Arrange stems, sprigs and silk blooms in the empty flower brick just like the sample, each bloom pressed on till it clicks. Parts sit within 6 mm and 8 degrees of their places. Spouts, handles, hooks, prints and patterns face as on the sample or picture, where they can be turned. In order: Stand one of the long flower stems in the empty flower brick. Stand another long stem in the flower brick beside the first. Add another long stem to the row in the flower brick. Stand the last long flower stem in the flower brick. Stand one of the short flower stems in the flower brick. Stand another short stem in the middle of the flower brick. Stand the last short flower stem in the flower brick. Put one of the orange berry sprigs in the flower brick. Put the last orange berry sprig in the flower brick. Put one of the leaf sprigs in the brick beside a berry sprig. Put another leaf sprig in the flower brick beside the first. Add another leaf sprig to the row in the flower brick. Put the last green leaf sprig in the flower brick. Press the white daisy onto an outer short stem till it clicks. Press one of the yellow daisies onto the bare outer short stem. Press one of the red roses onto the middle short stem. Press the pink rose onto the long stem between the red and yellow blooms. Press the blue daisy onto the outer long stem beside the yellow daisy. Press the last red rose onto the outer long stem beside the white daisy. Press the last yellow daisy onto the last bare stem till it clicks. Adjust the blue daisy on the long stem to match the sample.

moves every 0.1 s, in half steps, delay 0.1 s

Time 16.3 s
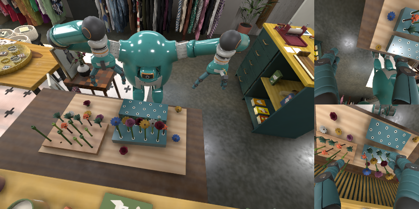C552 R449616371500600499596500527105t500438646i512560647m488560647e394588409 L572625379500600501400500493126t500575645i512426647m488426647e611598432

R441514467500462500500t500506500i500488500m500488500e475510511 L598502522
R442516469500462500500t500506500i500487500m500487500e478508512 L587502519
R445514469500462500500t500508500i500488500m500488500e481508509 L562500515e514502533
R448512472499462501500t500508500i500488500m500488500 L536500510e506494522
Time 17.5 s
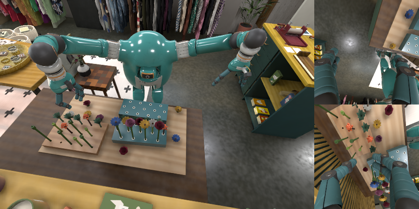C552 R412628351501600500541499591034t500469646i512521647m488521647e381597413 L595625384500600501400501493126t500575645i512426647m488426647e619601447

R446550470499466501500t500503499i500496499m500496499
R450556475500468500500t500508497i500491498m500491498
R467548484500480500500t500502500i500499500m500499500
R488534492499490501500t500508499i500497499m500497499
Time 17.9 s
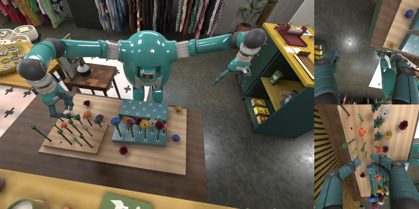C552 R401639345500600500518499598019t500479644i512515646m488515646e379603412 L595625384501600501400501493126t500575645i512426647m488426647e619601447

R499518499t500500501i500504501m500504501
Rt500500501
hold
hold
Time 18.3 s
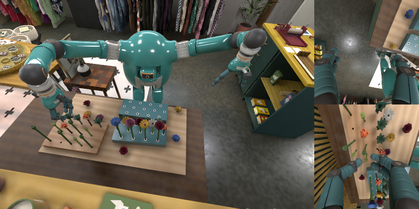C552 R401642344500600500515500599019t500481645i512517646m488517646e377605413 L595625384500600501400501493126t500575645i512426647m488426647e619600447

hold
R495514491
R492530483
R492548485e497512497
R496556493t500504500i500496500m500496500e494508500
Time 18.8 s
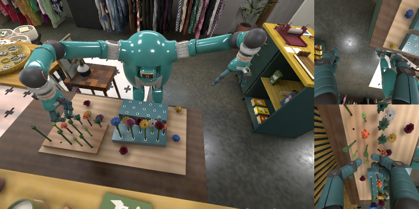C552 R400644343500600500515500599021t500480646i512518646m488518646e378606412 L595625384500600501400501493126t500575645i512426647m488426647e619601447

R499546499t500505500i500495500m500495500e491512502
R501532501t500505500e494508500
R500518500t500505500i500495500m500495500e497504500
Rt500505500i500495500m500495500e497504503
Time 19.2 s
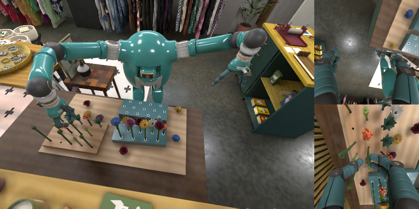C552 R399656342500600500515500599013t500485646i512514646m488514646e376608412 L595625384500600501400501493126t500575645i512426647m488426647e619600447

Rt500505500i500495500m500495500
Rt500501500i500499500m500495500
Rt500503498i500498499m500498499
Rt500507497i500495498m500496498
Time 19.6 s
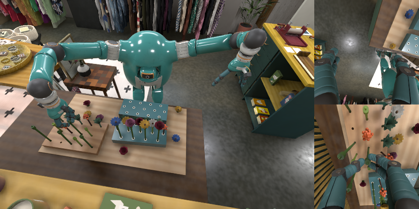C552 R399656342500600500515500599006t500488646i512511647m488511647e376608412 L595625384501600501400501493126t500575645i512426647m488426647e619601447

Rt500510496i500493497m500495497
hold
R500496500i500493497m500494497
R500480500
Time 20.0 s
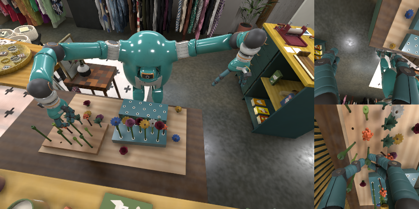C552 R399656342500600500515500599004t500489645i512511647m488510646e376608412 L595625384501600501400501493126t500575645i512426647m488426647e619601447

R501460499m500494498
R503436500
R506416503
R515402508
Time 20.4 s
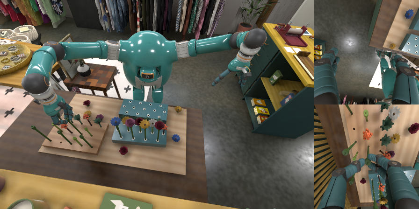C552 R399648342500600500515500599004t500489645i512511646m488510646e378606411 L595625384501600501400501493126t500575645i512426647m488426647e619601447

R529398514
R551410527e530452503
R570428536e528444513
R584450543e522452515
